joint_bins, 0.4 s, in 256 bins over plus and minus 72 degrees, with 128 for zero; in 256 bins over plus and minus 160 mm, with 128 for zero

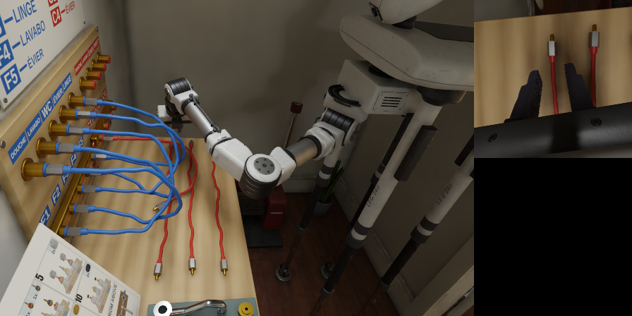R joints -40 83 77 103 -96 -78 21, 750 -188 114, 7 -46 -89, -99 -14 0, 29. Torso joints 643. Camera 737 754 709, -19 -78 -60, -98 15 12

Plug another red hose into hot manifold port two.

133 122 133 121 130 130 143 68 129
